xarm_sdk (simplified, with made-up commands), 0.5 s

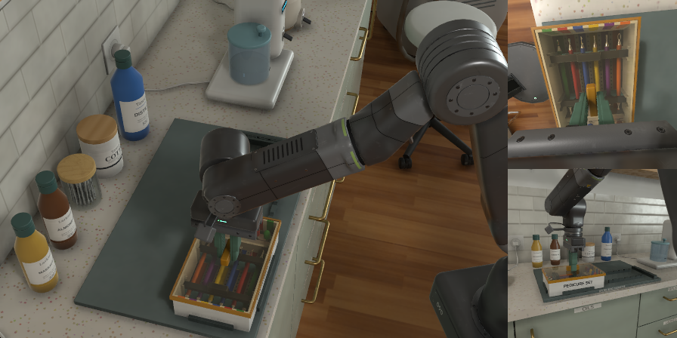R 567 -154 85, 1 0 -100, 90 -44 1, 13. Base. Camera 664 570 1007, -14 -70 -70, -98 19 0
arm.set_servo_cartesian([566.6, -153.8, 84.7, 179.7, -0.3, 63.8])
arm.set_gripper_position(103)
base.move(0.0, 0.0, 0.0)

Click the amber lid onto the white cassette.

arm.set_servo_cartesian([565.1, -152.9, 67.9, 179.7, -0.6, 63.8])
arm.set_gripper_position(0)
base.move(0.0, -0.1, 0.0)
